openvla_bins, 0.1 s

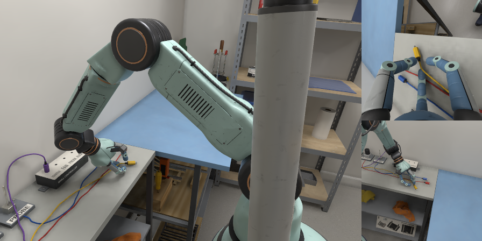R -212 153 897, 40 47 79, -52 82 -22, 23, tips 0 -20 146, 17 9 147, -16 10 147. Base. Camera 556, 7 -90 -42

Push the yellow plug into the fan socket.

128 128 128 128 137 132 42 128 128 128 128 128 128 128 128 128 128 128 128
